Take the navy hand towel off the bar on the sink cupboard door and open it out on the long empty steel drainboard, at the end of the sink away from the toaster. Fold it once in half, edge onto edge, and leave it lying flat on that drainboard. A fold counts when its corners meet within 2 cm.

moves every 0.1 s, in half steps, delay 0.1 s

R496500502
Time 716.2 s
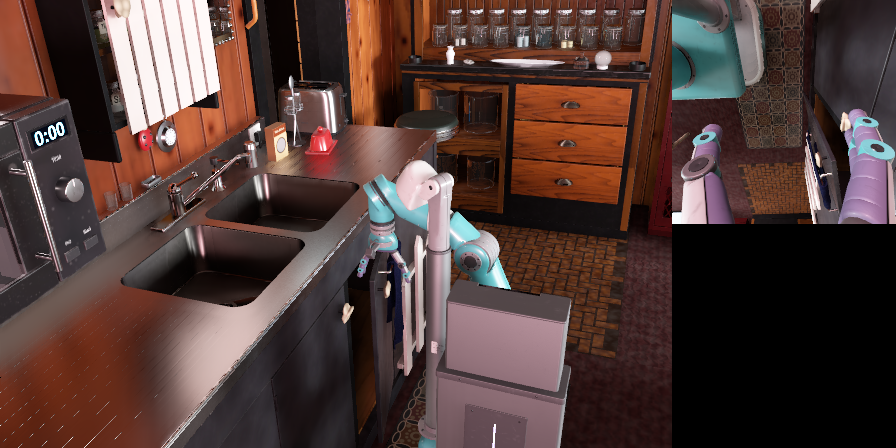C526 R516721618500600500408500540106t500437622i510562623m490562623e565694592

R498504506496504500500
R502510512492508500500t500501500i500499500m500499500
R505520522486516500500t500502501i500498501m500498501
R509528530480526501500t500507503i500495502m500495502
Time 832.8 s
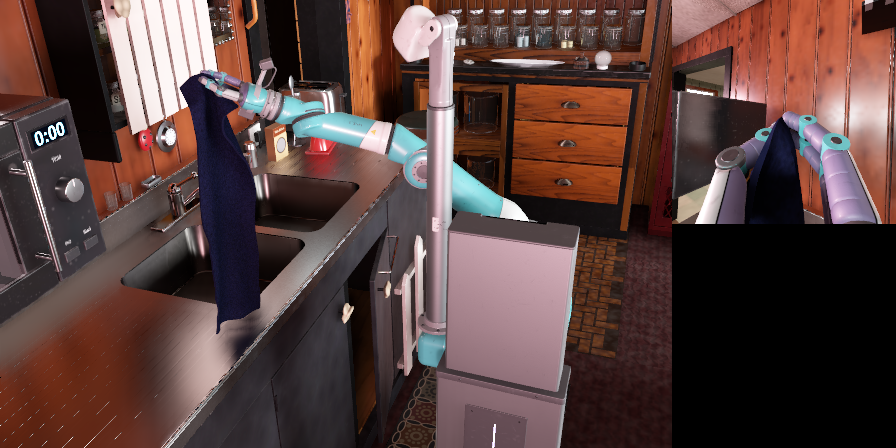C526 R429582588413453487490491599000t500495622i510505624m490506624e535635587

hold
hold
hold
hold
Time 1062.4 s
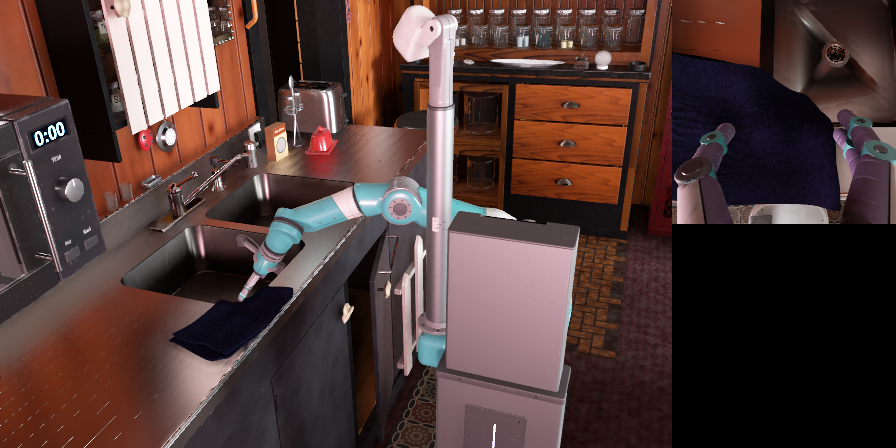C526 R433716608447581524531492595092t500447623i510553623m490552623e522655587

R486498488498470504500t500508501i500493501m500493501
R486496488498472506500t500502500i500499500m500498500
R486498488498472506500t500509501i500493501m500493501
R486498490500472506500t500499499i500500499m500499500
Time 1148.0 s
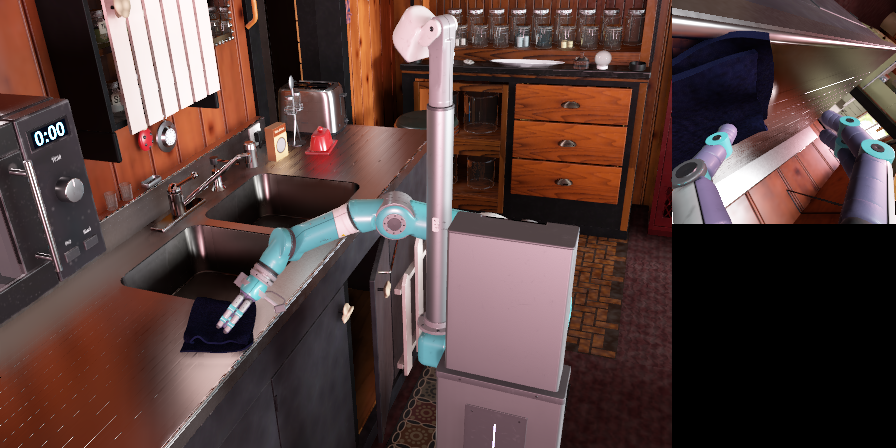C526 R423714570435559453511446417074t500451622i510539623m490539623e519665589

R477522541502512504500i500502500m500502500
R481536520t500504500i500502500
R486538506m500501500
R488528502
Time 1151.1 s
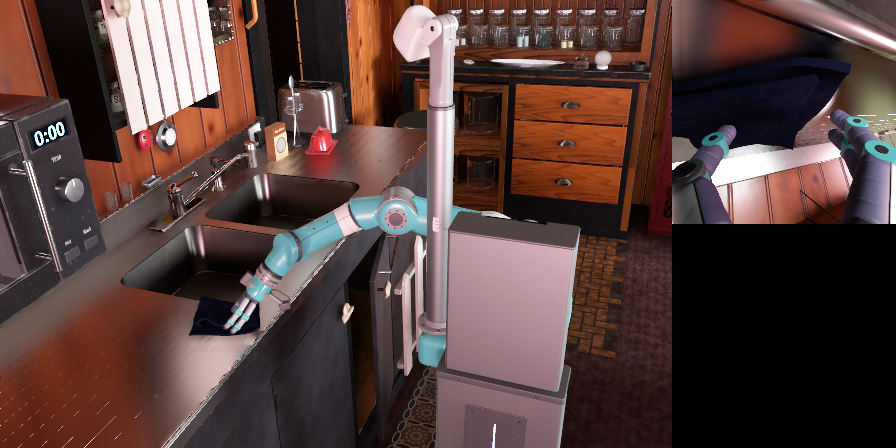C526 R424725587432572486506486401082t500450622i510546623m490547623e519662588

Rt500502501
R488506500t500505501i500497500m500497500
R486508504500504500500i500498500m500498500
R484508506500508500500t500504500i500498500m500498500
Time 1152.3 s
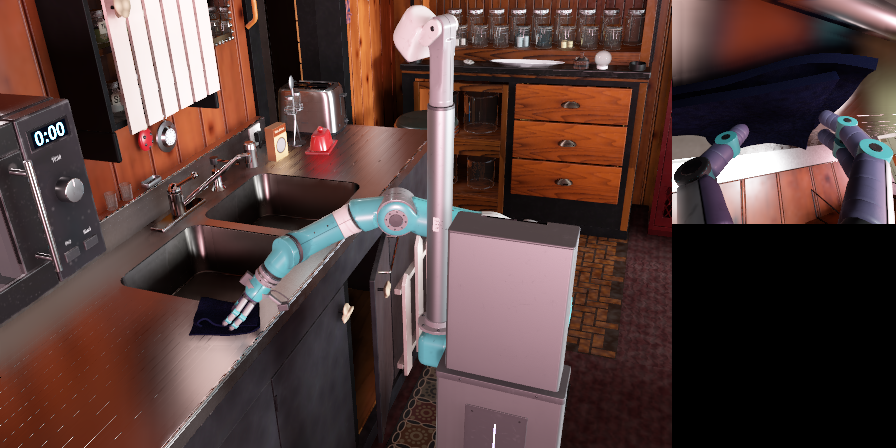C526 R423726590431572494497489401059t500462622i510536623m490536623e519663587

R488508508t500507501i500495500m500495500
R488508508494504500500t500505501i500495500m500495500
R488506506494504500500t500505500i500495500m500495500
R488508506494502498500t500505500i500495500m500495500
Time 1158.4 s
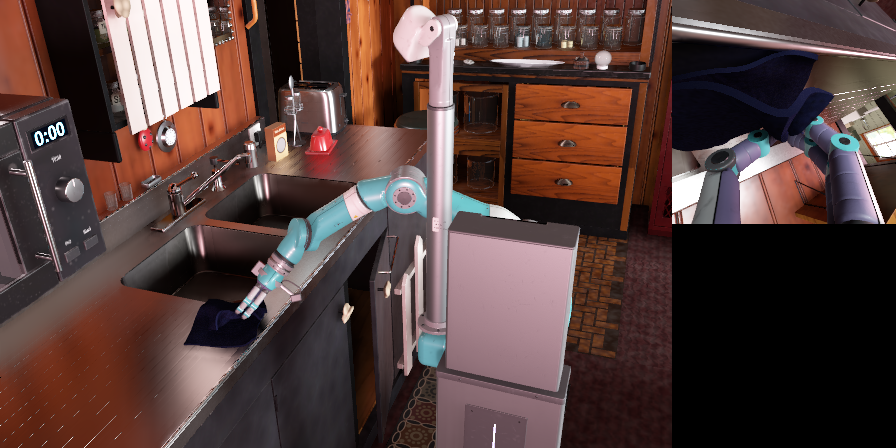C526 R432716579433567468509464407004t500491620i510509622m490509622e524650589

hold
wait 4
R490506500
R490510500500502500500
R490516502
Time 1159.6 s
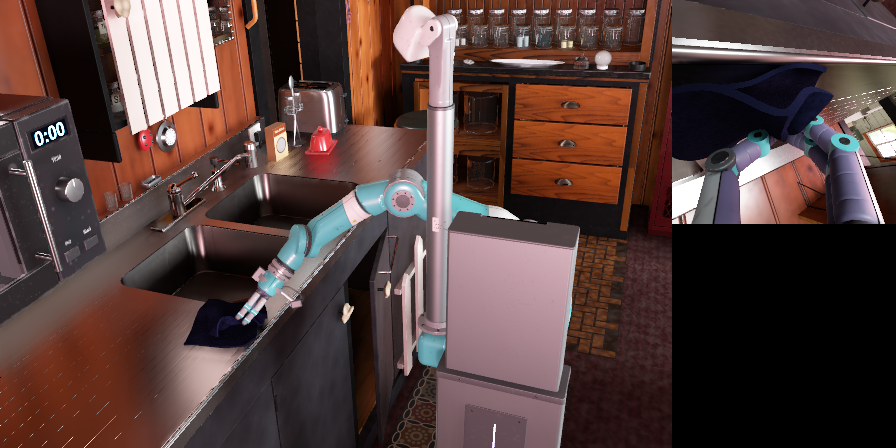C526 R431720579432567470506464407004t500491620i510509622m490509622e523653589

R482514504500504500500
R478510505500504500500
R474506507
R474504509500502500500
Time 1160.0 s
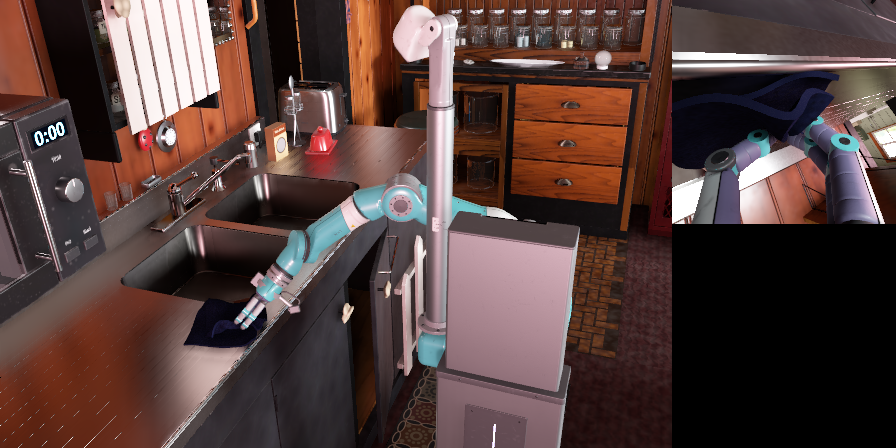C526 R429723579431567472504464407004t500491620i510509622m490508622e522656589

R474504509500504500500
R476504505
R478504503
hold
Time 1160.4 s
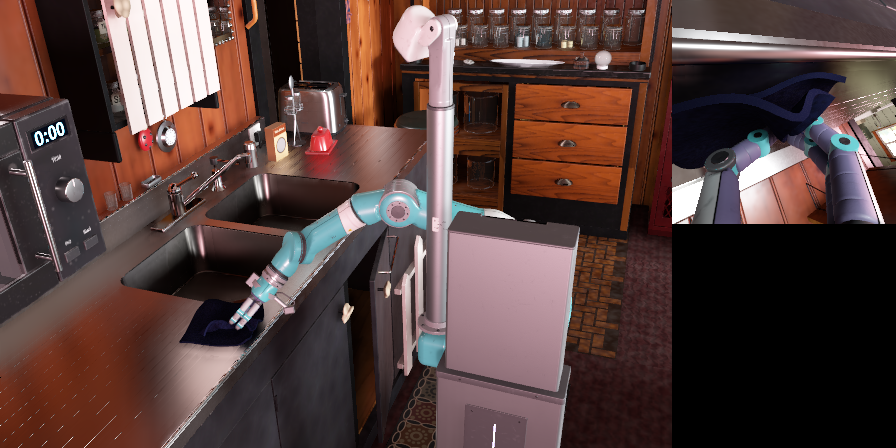C526 R426724581431567473502465407004t500491620i510509622m490508622e521659589

hold
hold
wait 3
R484500502496500500500
R478502501
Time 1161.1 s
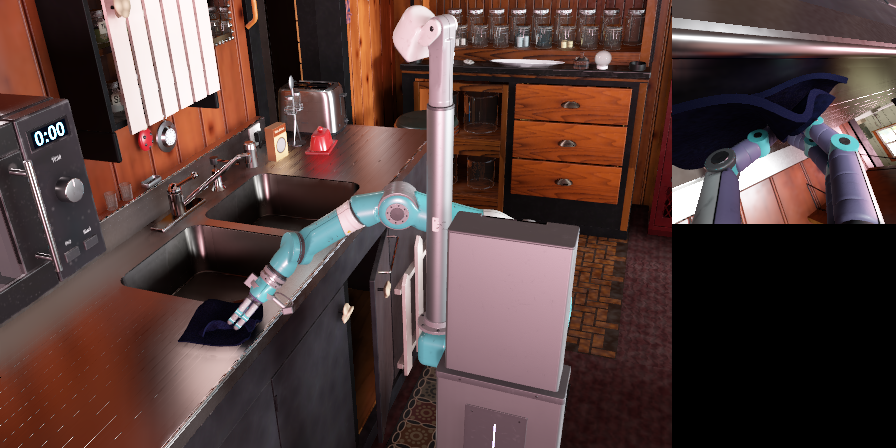C526 R426724581431567473502464407004t500491620i510509622m490508622e520660589

R474504501494500500500
R476504501
R480504501496500500500
hold
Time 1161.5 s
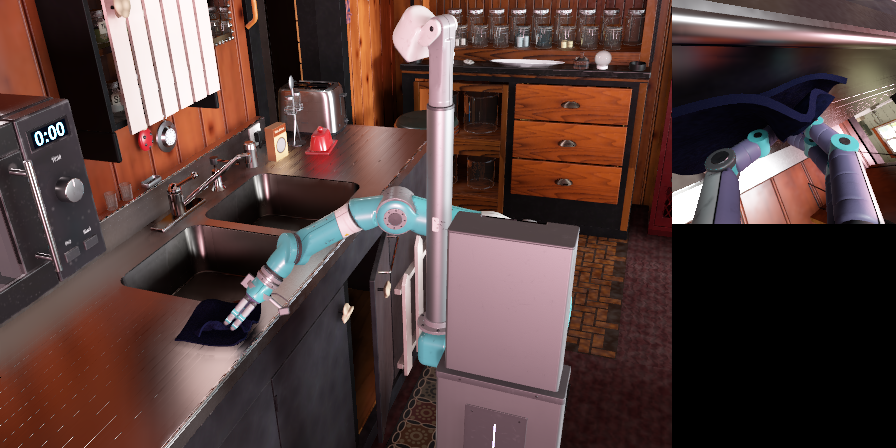C526 R423724581431566471502461408004t500491620i510509622m490508622e519664589

hold
hold
R490492502
R490484504
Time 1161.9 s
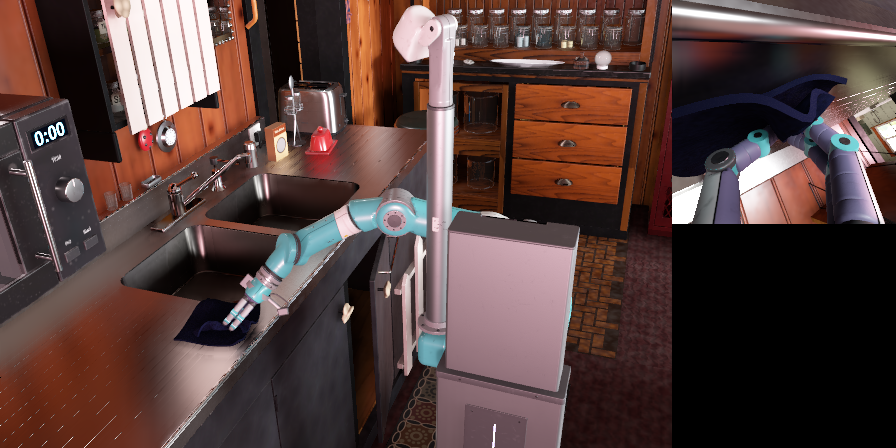C526 R423724581431566471502461408004t500491620i510509622m490508622e519663589

R488482506
R484484506
R480490505
R476496505
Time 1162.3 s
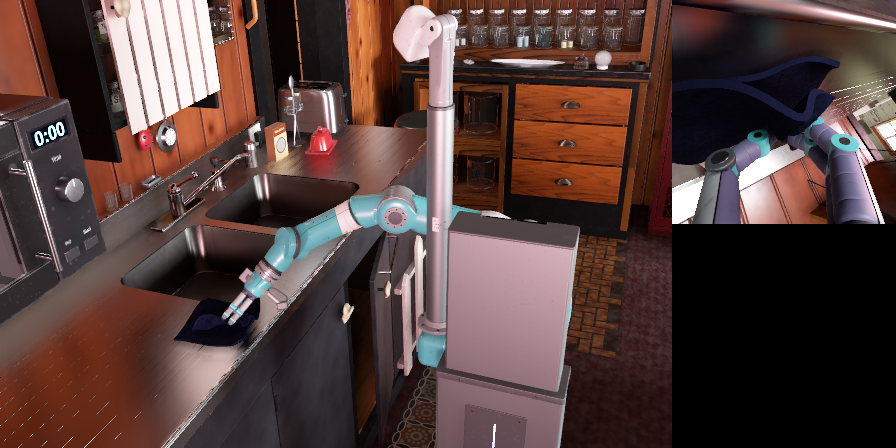C526 R422720582431566471502461408004t500491620i510509622m490509622e519663590

R474500505
R474502503
R478504503
hold
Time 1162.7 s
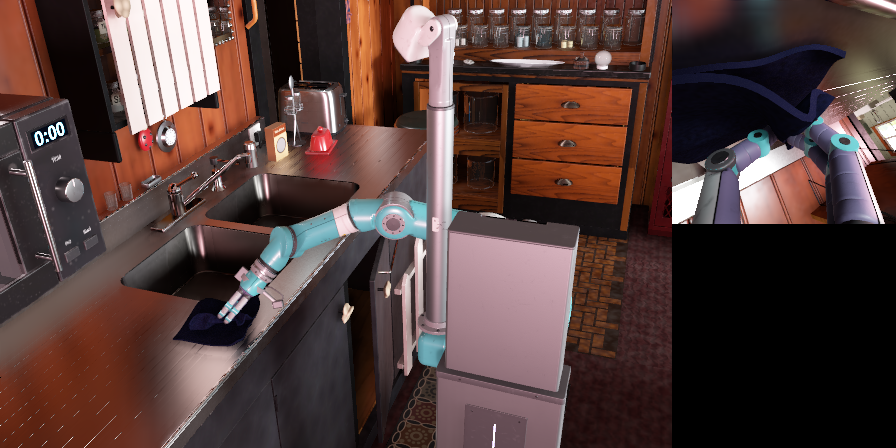C526 R420720582431566471502461408004t500491620i510509622m490509622e518667590

hold
hold
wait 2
R484508500496500500500
R482514500492500500500
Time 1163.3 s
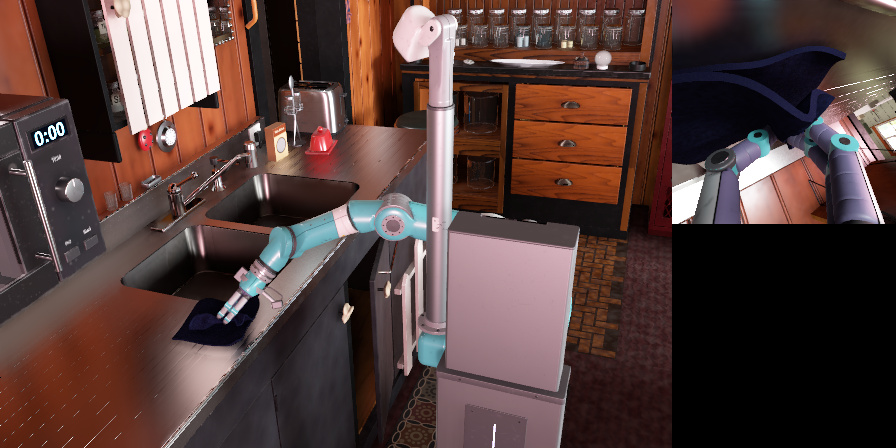C526 R420721582431565470502460408004t500491620i510509622m490509622e518668590

R480520499490500500500
R482522500490500500500
R484520502490500500500
R484516504490500500500
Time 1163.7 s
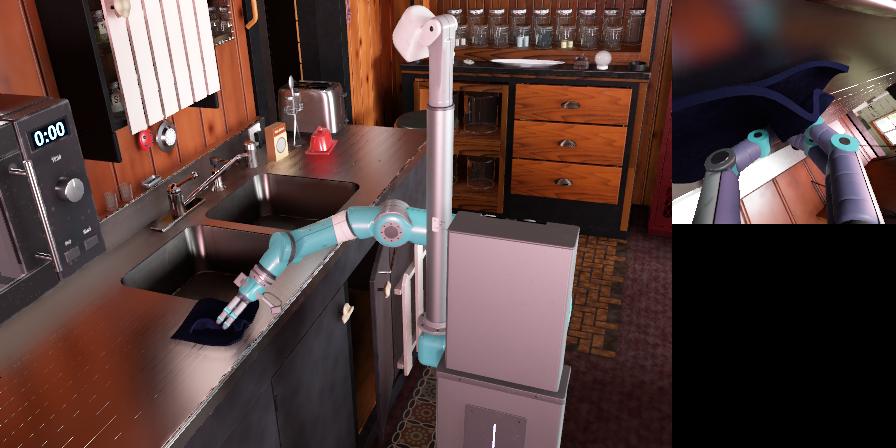C526 R419725582431563466501454411004t500491620i510509622m490509622e517672591

R484512504492498500500
R484510504494498500500
hold
R484508502498500500500
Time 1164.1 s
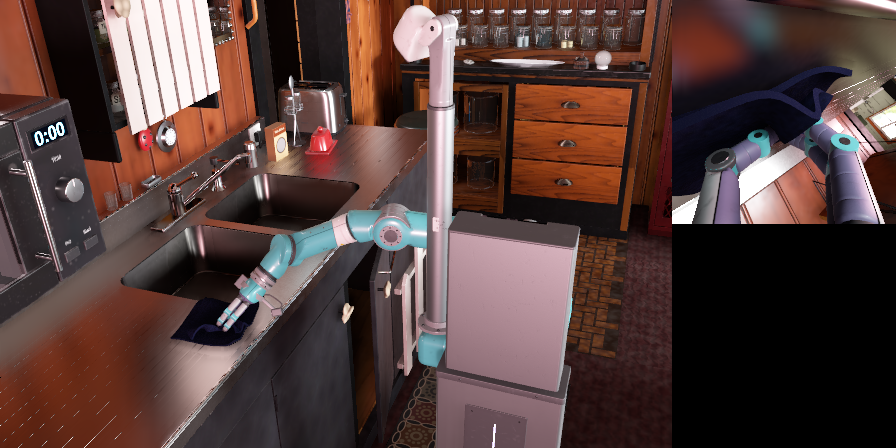C526 R419725582431562463502450413003t500491620i510509622m490509622e517675592

hold
hold
R484506498
R484506494
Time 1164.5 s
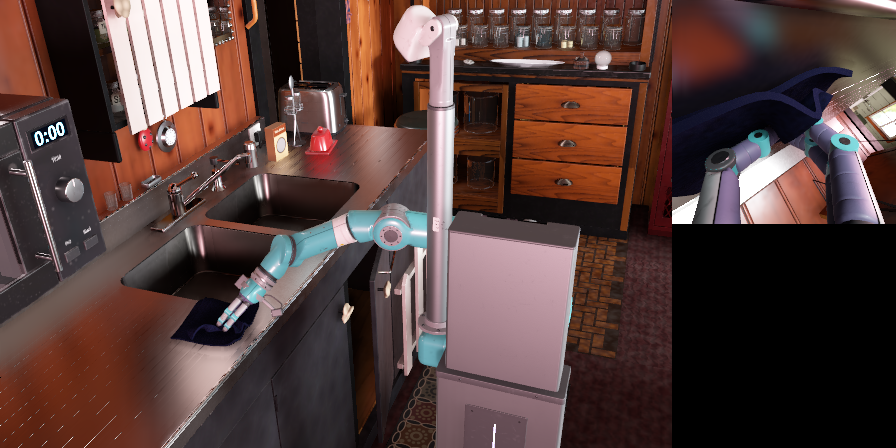C526 R419725582430561463502450413003t500491620i510509622m490509622e517674592

R484506486
R484506482
R485506478498498498500
R485506478
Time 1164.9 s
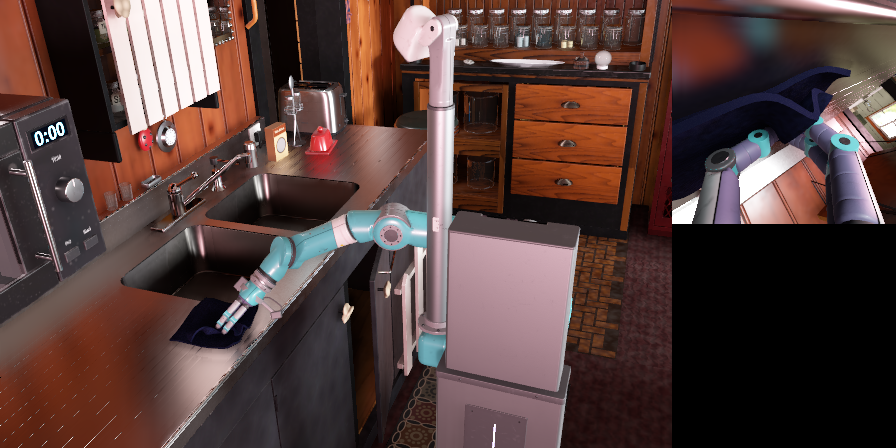C526 R419725578430561463502450413003t500491620i510509622m490509622e517673590

R487506476
R489506476500498500500
R489506478500496500500
R489506480
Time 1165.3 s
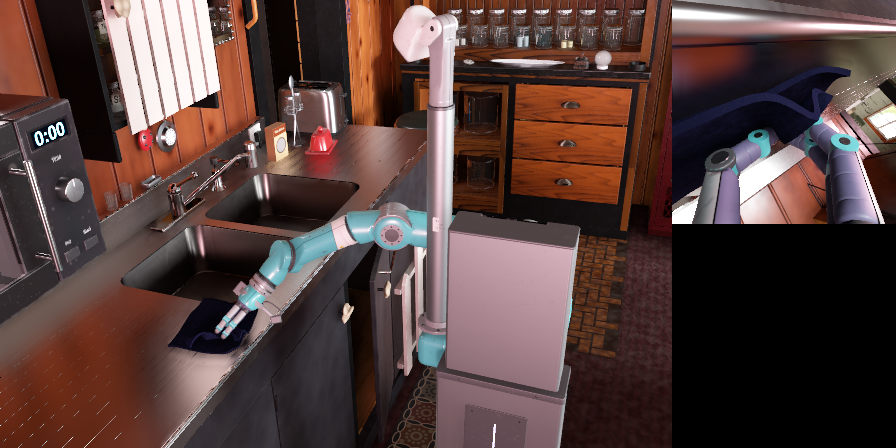C526 R419725573431561462503450413003t500491620i510509622m490509622e517672588

R486506484
R486506488500498498500
hold
hold
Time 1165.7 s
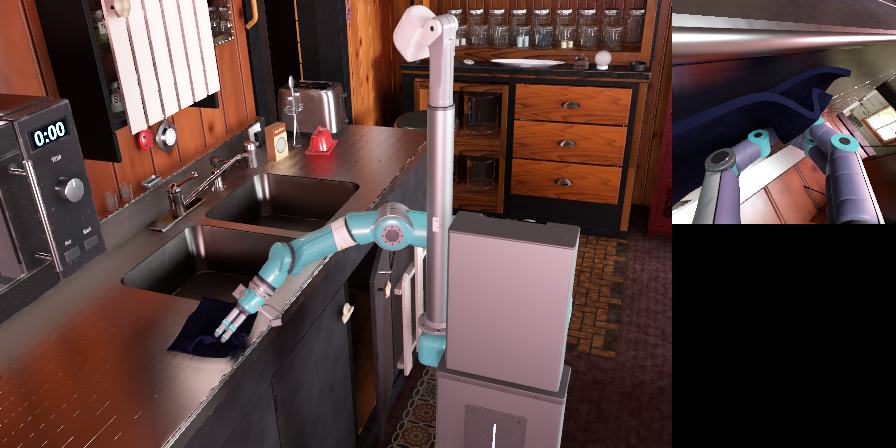C526 R419725571431562462504451413003t500491620i510509622m490509622e517671587

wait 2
R488506500
R488504498t500507497i500492497m500493497
R488502494t500501500i500498499m500499499
R486500494498498498500t500495502i500504501m500505501
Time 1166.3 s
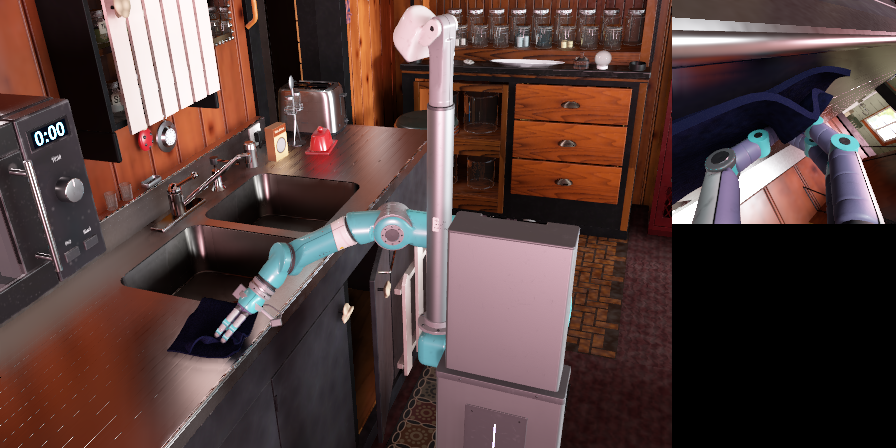C526 R420725570431562462504451413004t500491620i510509623m490509622e517671586

R486500494t500492503i500507501m500507501
R486500496498498500500t500489502i500509500m500509501
R488500496498496500500i500506500m500505500
R488500498496496500500t500488501i500506500m500506500
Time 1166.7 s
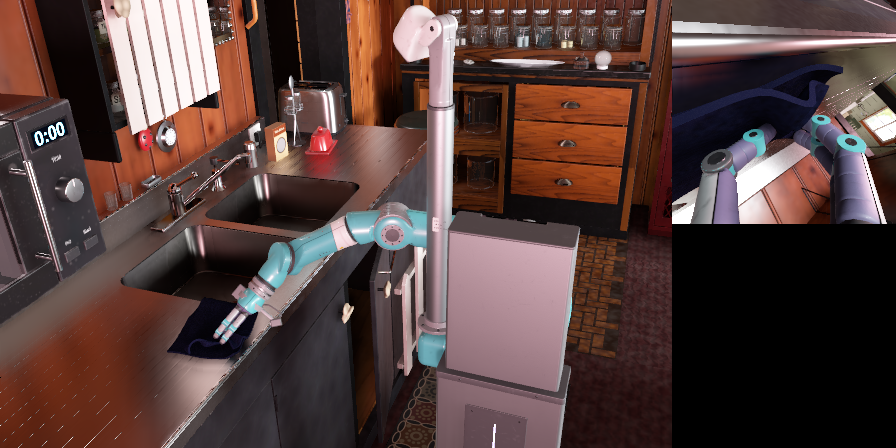C526 R420724569432561460505450414019t500484622i510517623m490517623e517671586

R486502498t500489501i500503500m500503500
R486502498498498498500t500486500i500505500m500506500
R486502498498496498500m500504500
R486502498t500486500i500506500m500506500
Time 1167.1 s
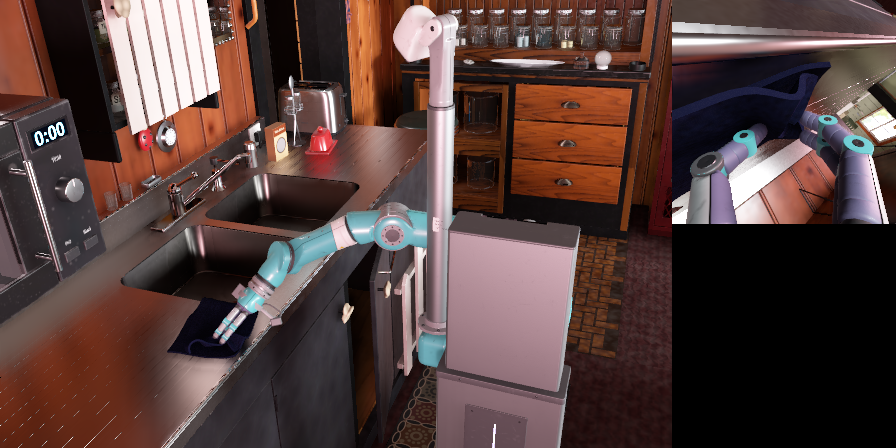C526 R420723568433561457507448415032t500475621i510522623m490522623e517671586

R486502498498498500500t500487501i500505500m500505500
R486502496498498500500t500486501i500506500m500506500
R486504496498496500500t500486500i500506500m500505500
R486504498498496498500t500485500i500506500m500505500
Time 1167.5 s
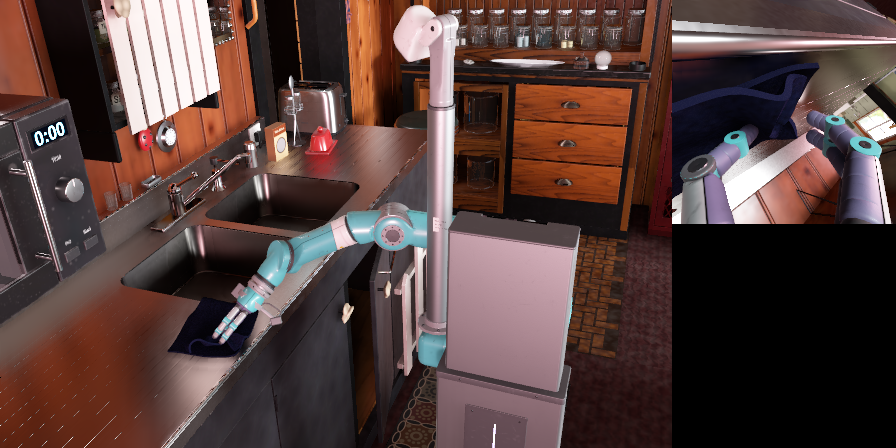C526 R420722566434560456509447415046t500468621i510528623m490528623e517671586

R486504498496498498500t500486500i500505500m500505500
R486504498496498498500t500486500i500505500m500506500
R486504498t500487500m500504500
R486506500498498500500
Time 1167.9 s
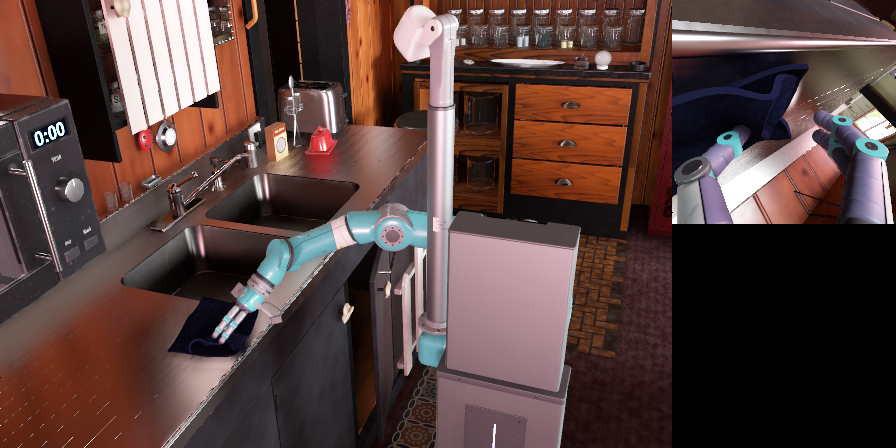C526 R420721565434560454509446416058t500462622i510533623m490534623e517671586

R486508502t500491500
hold
Rt500493500
Rt500491500i500503500m500504500
R484502500
R486494498t500489499i500505500m500505500
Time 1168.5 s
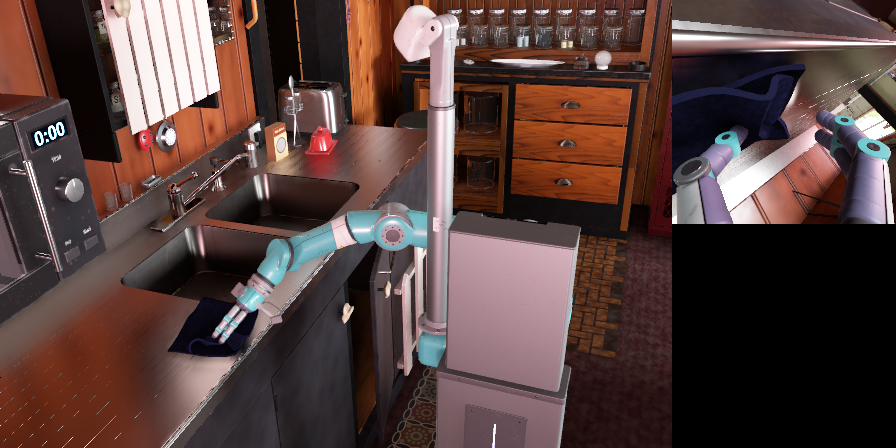C526 R421721565434560454510446416061t500460622i510535623m490536623e517671586

R486484500t500490499
R486478504t500491499i500505500m500504500
R486474514498502502500
R485476528t500504501
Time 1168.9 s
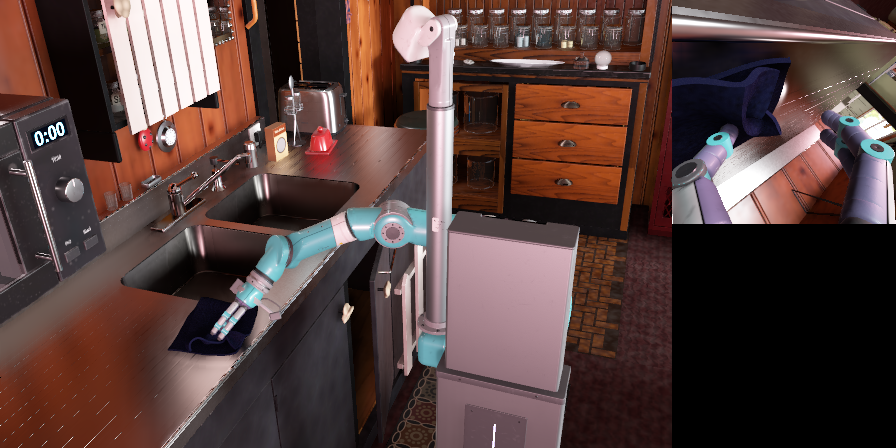C526 R420717565434560454510446417077t500449621i510540623m490540623e518668586

R481484546500504502500t500508501
R478492559500506504500t500508501
R476502565500508504500
R478508567500508504500
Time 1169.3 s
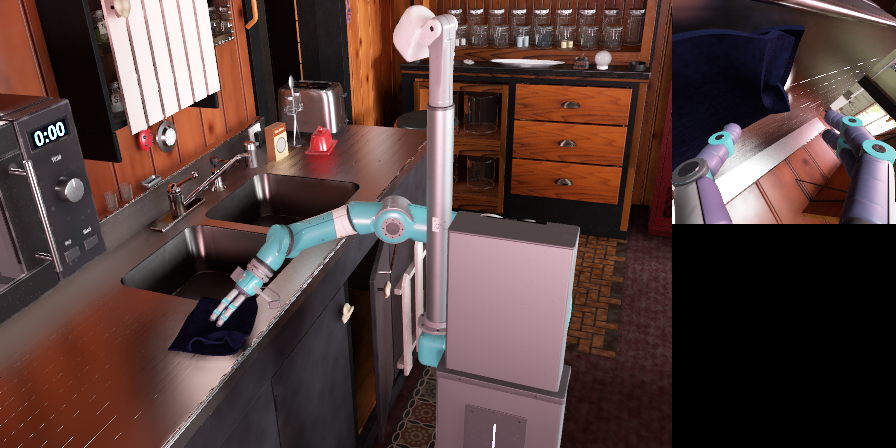C526 R419714575431558456508446416071t500456622i510542623m490541623e518669591

R478510559
R481512548
R481510530
hold
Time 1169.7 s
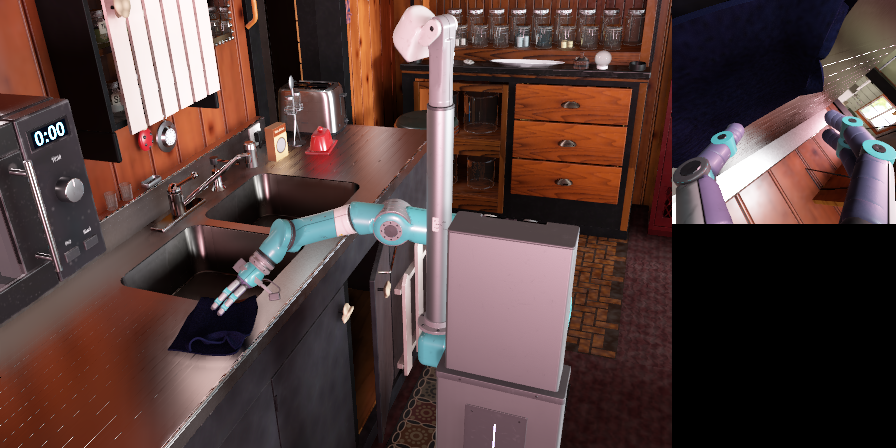C526 R418716586429557458506446416070t500457622i510542623m490541623e518674596

hold
hold
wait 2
R480502503
hold
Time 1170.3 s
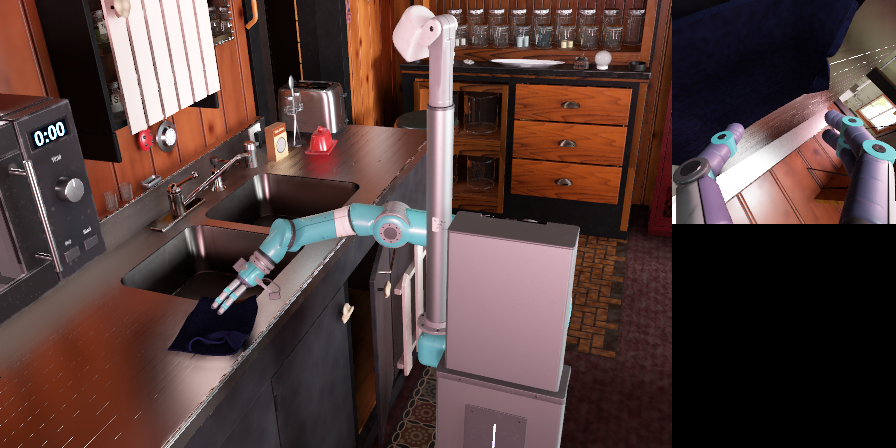C526 R418716586429557458506446416070t500457622i510542623m490541623e518675596

hold
hold
R482512508500500502500
R482522510
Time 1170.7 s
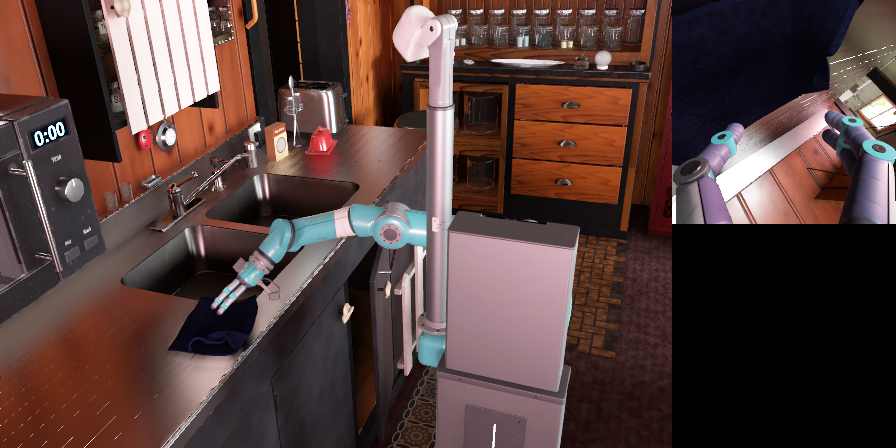C526 R418716586429557458506446416070t500457622i510542623m490541623e518675596

R482526510500498502500
R482522508498498502500
R484516506498498502500
R484512504500498502500
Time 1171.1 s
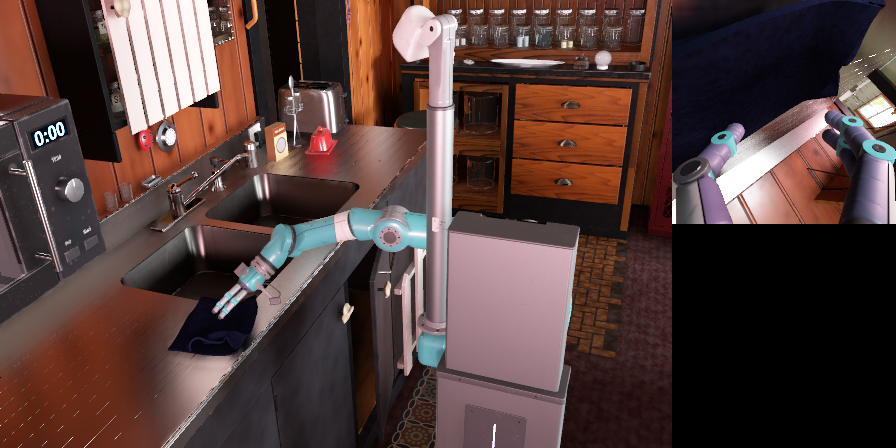C526 R418720587428555458508446416070t500457622i510542623m490541623e518678597

R482510500
R480508493
R478506487
R476506481
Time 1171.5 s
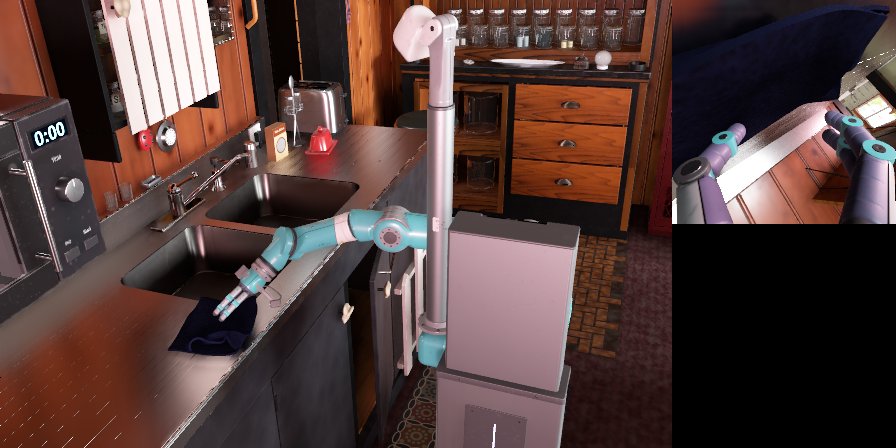C526 R418721586428555458509447416069t500458622i510542623m490541623e518678596

R475506475
R475506471
R475506469
R475506469t500498500
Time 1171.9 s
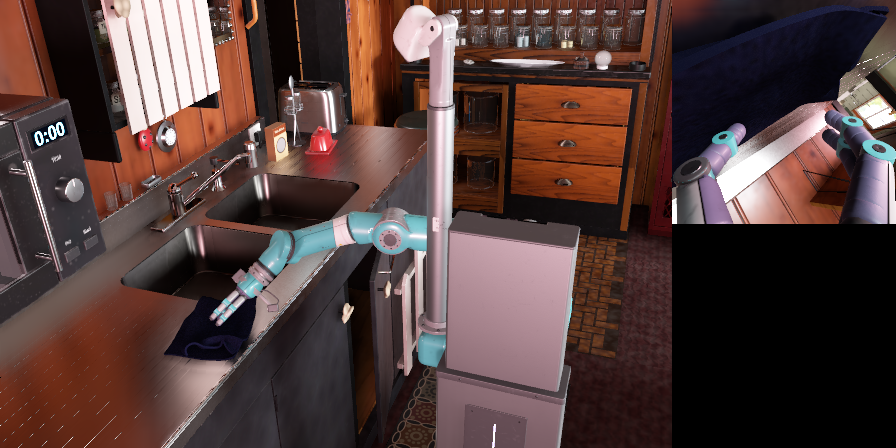C526 R417721580428555458509447416069t500458622i510542623m490541623e517678593

R475506469t500498499
R475506469
R475506469
R475506471
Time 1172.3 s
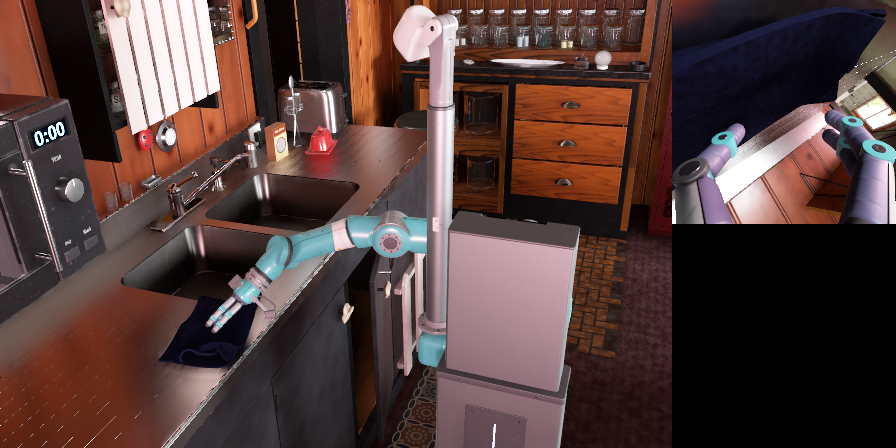C526 R415721574428555458509447416070t500457622i510542623m490541623e516678589

R475506477
R476506481
R478506489t500499501
hold
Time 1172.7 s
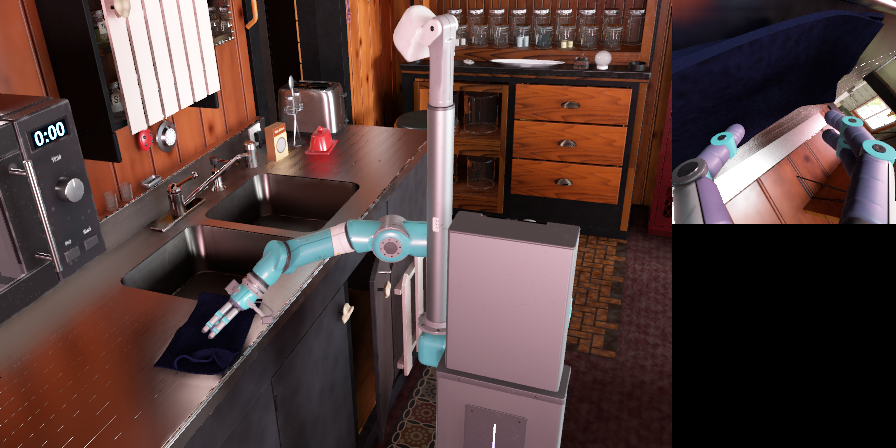C526 R414721569428555458509447416070t500457621i510542623m490541623e516679587

Rt500498501
R480506499
R480504499498500500500
R480498499
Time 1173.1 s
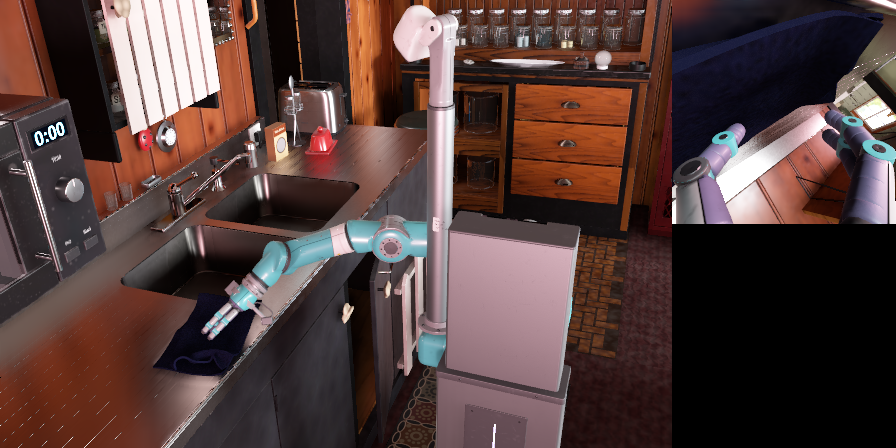C526 R414721569428555458509447416070t500457622i510542623m490541623e516679587

R480490501
R482480508
R484474518
R487474538t500501500
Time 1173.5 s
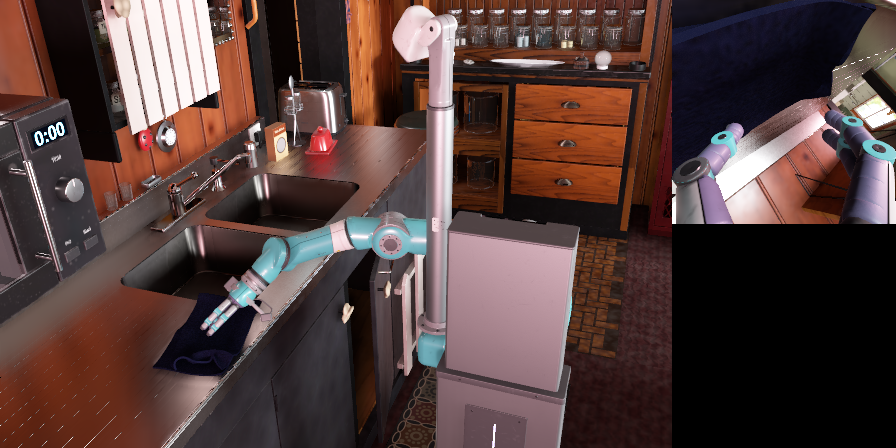C526 R414717570428554458509446416071t500456623i510542623m490541623e516676588

R490480560498502500500
R492490576498504498500
R494498584500506498500
R494508580500506498500
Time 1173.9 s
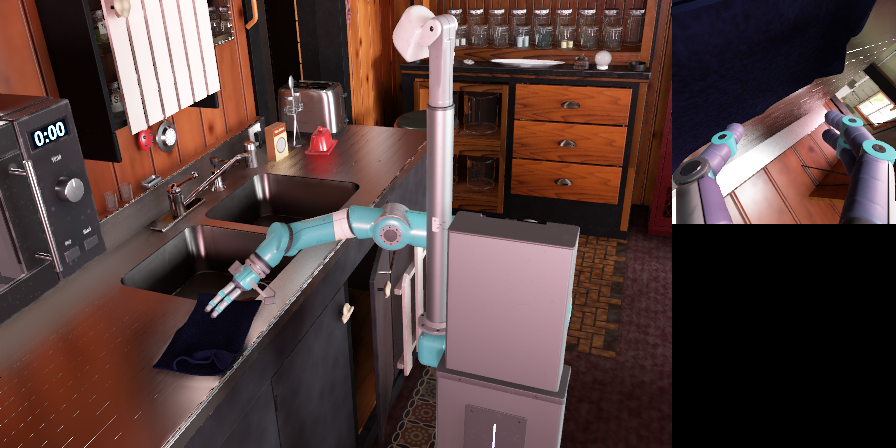C526 R416714584427555459506446416071t500457623i510542623m490541623e518674595

R492514570500506498500
R489522548
R485526528
R482526514
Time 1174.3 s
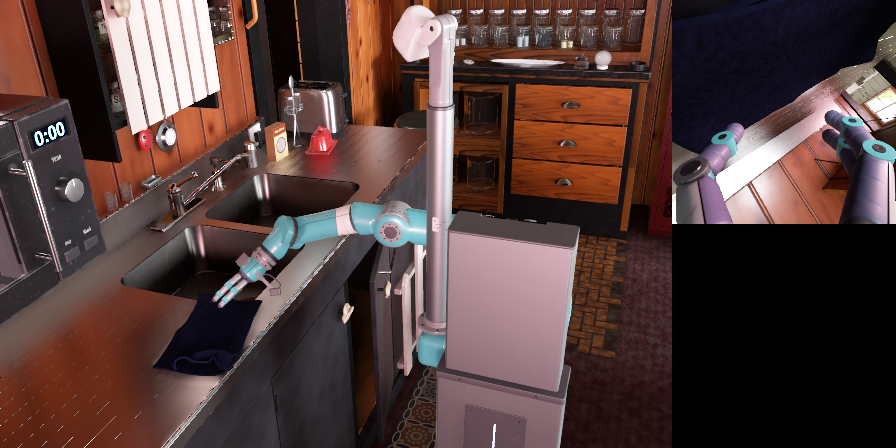C526 R418718594426555462503446416071t500457623i510542623m490541623e519677599

R480522507
R482518504
R482512504
R484508502
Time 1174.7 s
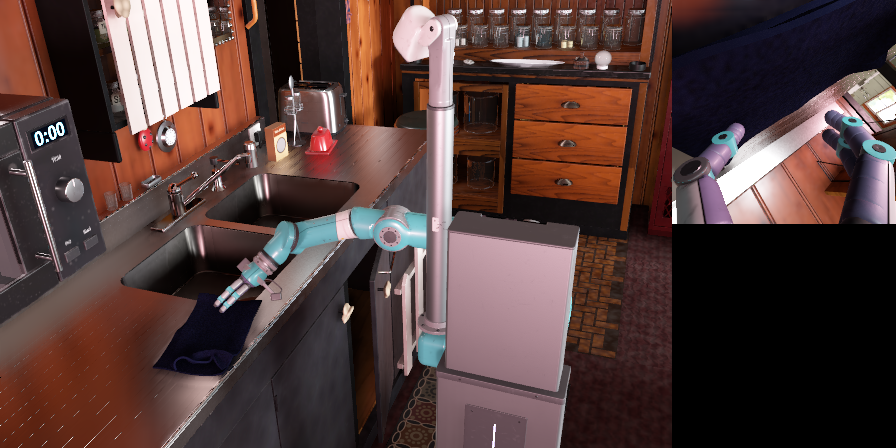C526 R418721594426555462503446416070t500458622i510542623m490541623e519679599

R488506500500498498500
R494506494500500494500
R502506488498502492500
R510504484498502490500
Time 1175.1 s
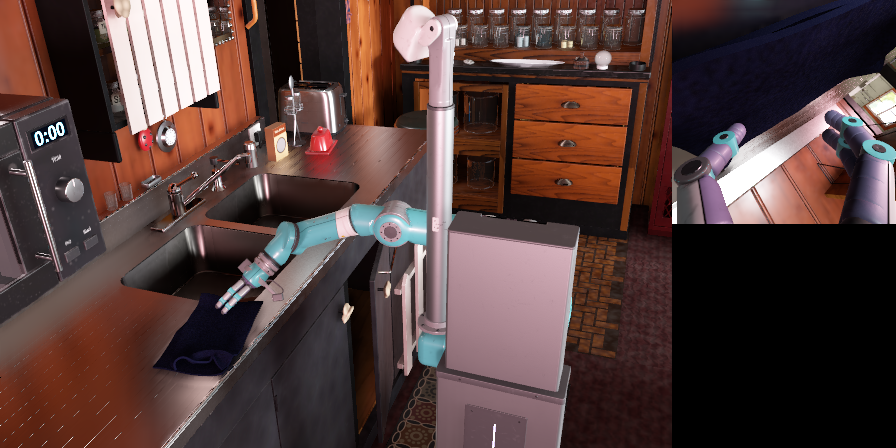C526 R420721593427557462501446416069t500458623i510542623m490541623e519673598

R514504484498504490500
R518504484498504488500t500498499
R520504487498502488500
R522504489498502488500
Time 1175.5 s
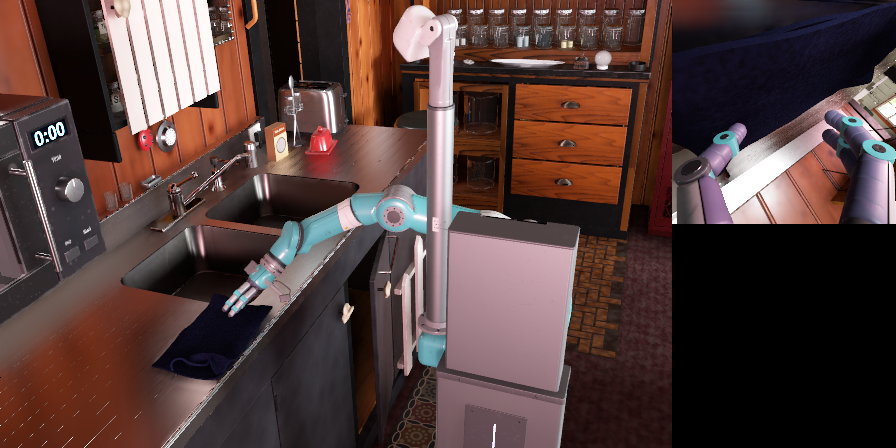C526 R426721589431562464496446416069t500459622i510542623m490541623e521663596

R524504495498504488500t500497500
R524502503498504490500
R520502511498504492500
R518504518498504494500t500496500
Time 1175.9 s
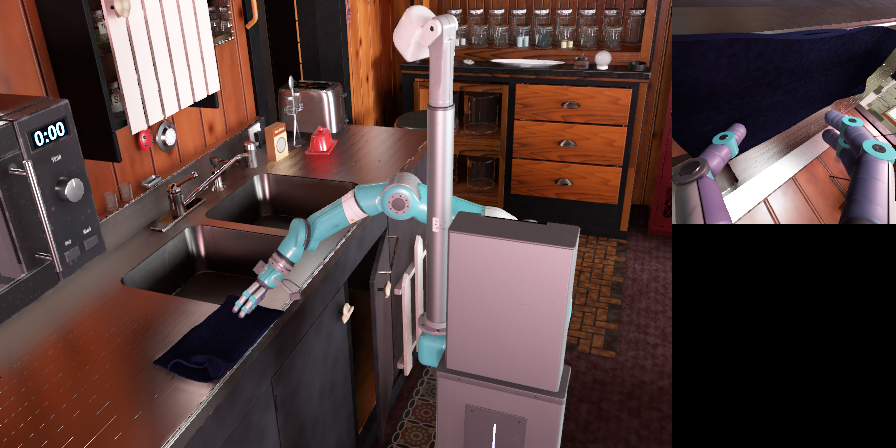C526 R432721589433566465490446416069t500459622i510542623m490541623e523655595

R513504522498502494500
R506504516
hold
Rt500495500
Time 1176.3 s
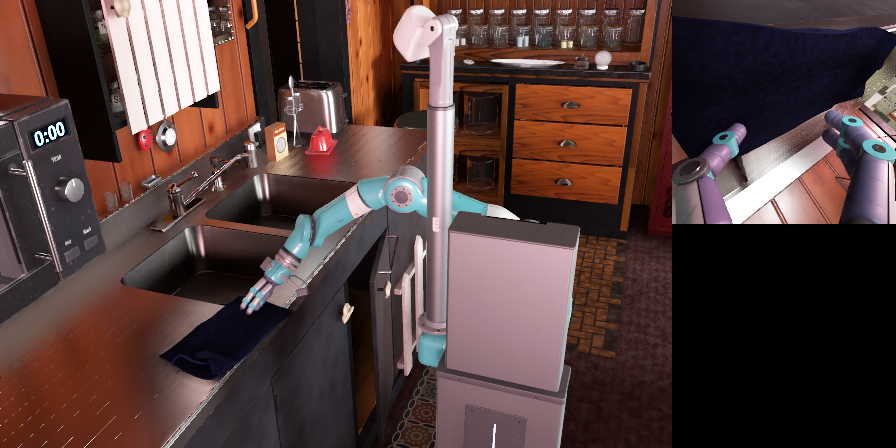C526 R435721591435568466488446417068t500459622i510542623m490541623e525653597

hold
hold
Rt500494500
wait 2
Rt500494500
hold
Rt500493500
R492504506
R496504510498502500500
R502506518
R507506528498502498500
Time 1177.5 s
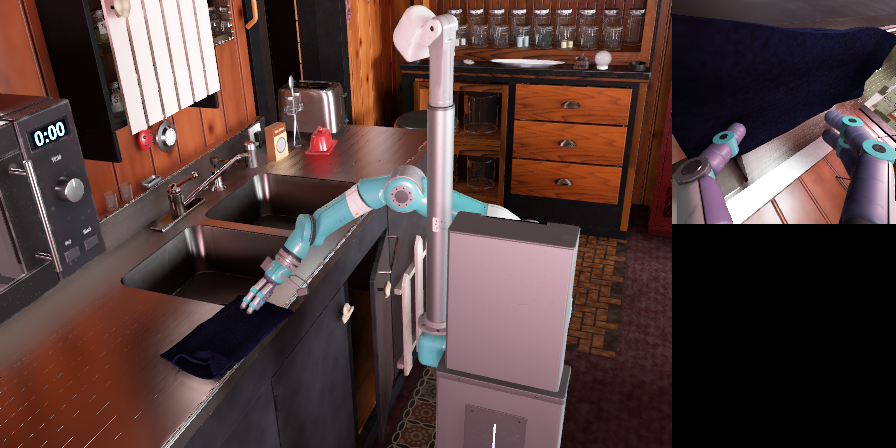C526 R436720592434567466487446417070t500458623i510542623m490541623e525652597

R511506536498502496500
R513506542t500493499
R517506548
R519506553500502498500
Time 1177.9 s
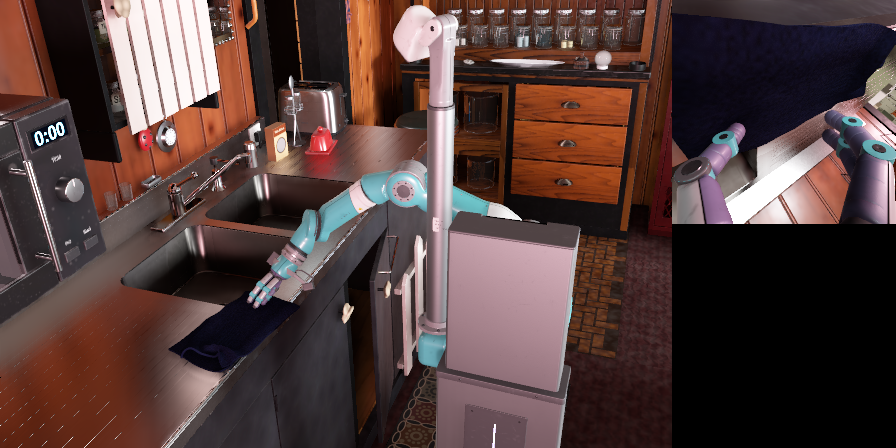C526 R440721599435568466486446417070t500457623i510542623m490541623e528651601

R517506556
R517506554t500494499
R515506550
R511506542
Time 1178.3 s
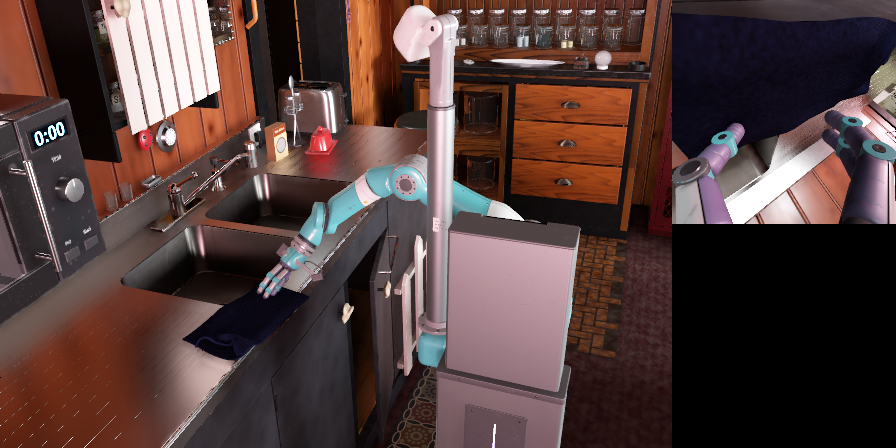C526 R445721609435569468485446417070t500457622i510542623m490541623e530650606

R507506536
R501506526
R498506518
R496506510
